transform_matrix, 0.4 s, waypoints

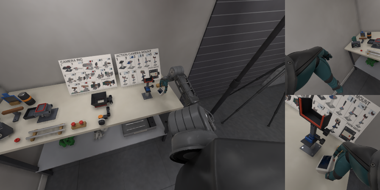R 43 -761 940, 2 21 -98, 41 -89 -19, 38, tips 14 10 125, 15 82 125, 6 45 63, -10 44 55. L 632 81 1276, 13 -15 -98, -99 5 -14, 96, tips 15 12 123, 21 -106 124, 4 -106 125, -13 -107 122. Base. Head -86 46. Camera 166 -80 1570, 5 -69 -72, -100 -7 0
right matrix: 0.910 0.414 0.017 0.043 0.401 -0.891 0.214 -0.761 0.104 -0.188 -0.977 0.940; gripper: 0.038; thumb: 0.014 0.010 0.125; index: 0.015 0.082 0.125; middle: 0.006 0.045 0.063; ring: -0.010 0.044 0.055
left matrix: -0.072 -0.989 0.128 0.632 -0.988 0.053 -0.148 0.081 0.140 -0.137 -0.981 1.276; gripper: 0.096; thumb: 0.015 0.012 0.123; index: 0.021 -0.106 0.124; middle: 0.004 -0.106 0.125; ring: -0.013 -0.107 0.122
base: 0.000 0.000 0.000
head: -1.500 0.806

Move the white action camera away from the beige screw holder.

right matrix: 0.852 0.499 -0.154 0.060 0.495 -0.866 -0.068 -0.682 -0.168 -0.019 -0.986 0.952; gripper: 0.023; thumb: 0.018 0.051 0.115; index: 0.020 0.041 0.113; middle: 0.006 0.044 0.063
left matrix: -0.072 -0.989 0.128 0.632 -0.988 0.053 -0.148 0.081 0.139 -0.137 -0.981 1.276
head: -1.497 0.806
